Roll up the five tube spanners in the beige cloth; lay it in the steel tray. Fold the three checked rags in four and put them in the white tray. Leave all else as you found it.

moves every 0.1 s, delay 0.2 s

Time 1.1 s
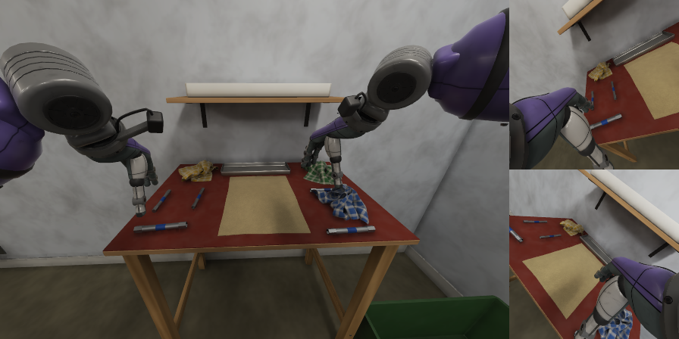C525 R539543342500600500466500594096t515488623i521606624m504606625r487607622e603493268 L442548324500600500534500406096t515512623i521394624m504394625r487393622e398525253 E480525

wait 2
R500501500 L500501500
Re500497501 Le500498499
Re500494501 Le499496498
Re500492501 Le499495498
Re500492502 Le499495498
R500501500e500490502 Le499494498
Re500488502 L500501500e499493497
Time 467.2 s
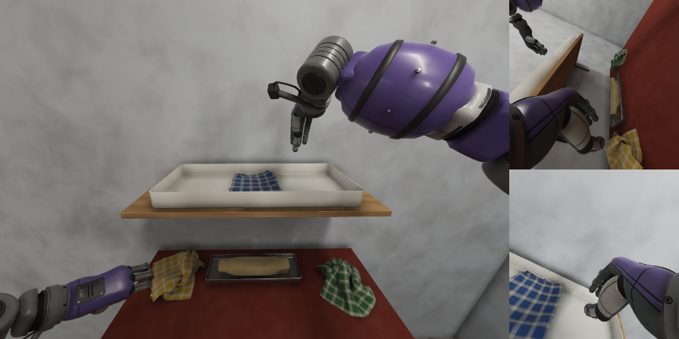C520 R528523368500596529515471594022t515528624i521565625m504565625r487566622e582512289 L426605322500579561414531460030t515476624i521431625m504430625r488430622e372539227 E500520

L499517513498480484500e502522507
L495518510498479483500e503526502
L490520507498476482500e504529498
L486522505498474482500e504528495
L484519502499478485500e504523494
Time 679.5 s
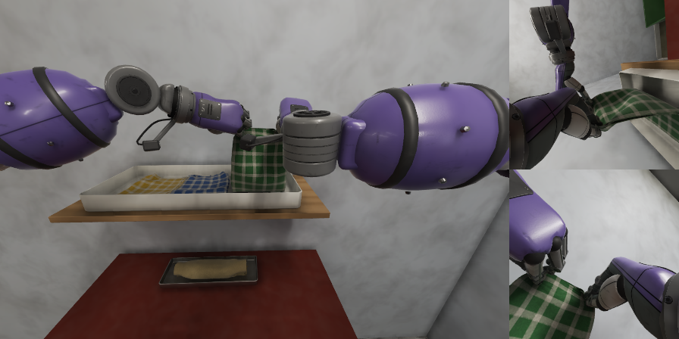C520 R517513357500553585515416553000t517540625i525549625m505548625r487547622e587508284 L490513357528534590405500530000t515459625i524448626m503450626r487453622e400521281 E500520

R500515491494500500500 L500516491496500501500
R499511494496500500500 L500511494497500501500
R500506497 L500506497
R500503499499500499500
hold
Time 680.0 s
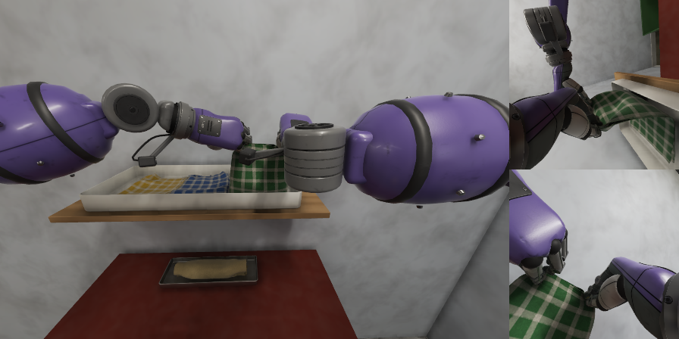C520 R517521352500562579516422561000t517540625i525549625m505548625r487547622e587510284 L490522352527540587405500530000t515458625i524448626m503450626r487453622e397522278 E500520

hold
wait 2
R500501505498500500500 L500502504498500501500
R500503510495500501500e498498500 L500503509496500501500
R500506516492500501500e496497501 L500505515495500501500
R500507520491500500500 L500507520494499502500
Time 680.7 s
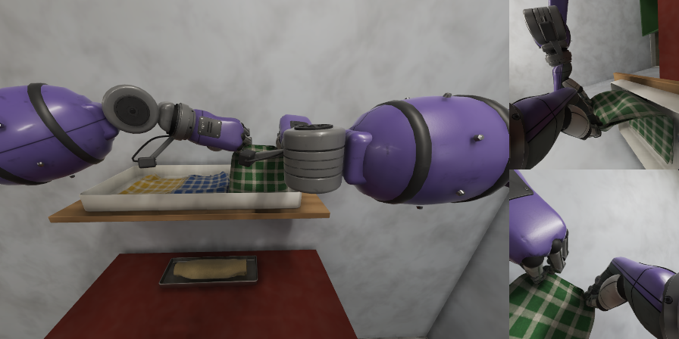C520 R517522352501563578515423562000t517540625i525549625m505548625r487547622e587510285 L490523352527542587405500530000t515458625i524448626m503450626r487453622e397523279 E500520

R500509522490500500500 L500509522492499503500
R500507522490500500500 L500507521493499502500
R500510520490500500500 L500509520493498502500
R500511519491500500500 L500512518494498502500
R500512518492500500500 L500513518494499502500
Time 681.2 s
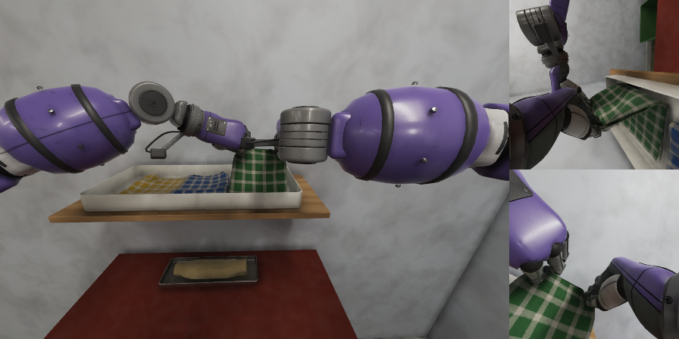C520 R517526361500574568516433573000t517540625i525549625m505548625r487547622e584510286 L490526361525551582404500529000t515458625i524448626m503450626r487453622e404523285 E500520

R500514518492500500500 L500514518494499502500
R501515518492500500500e492502505 L500514518494498502500
R501514518492500500500 L500515517494498502500
R500514516492500500500 L500515516494498502500
R500516515493500500500 L500516515494498501500
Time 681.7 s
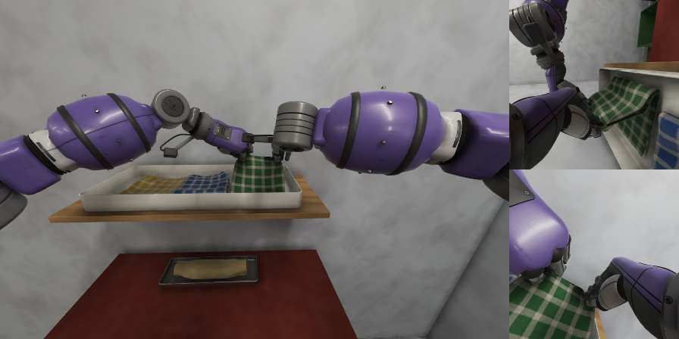C520 R517534371500584553516447583000t517540625i525549625m505548625r487547622e580512290 L490534371521562575404500527000t515458625i524448626m503450626r487453622e412524290 E500520

R500517515494500500500 L500516514494498501500
R501518514494500500500 L500517514494499502500
R501518513494500500500 L500518513494499502500
R501517513494500500500 L501518513494498502500
R500519512494500500500 L500518512494498502500
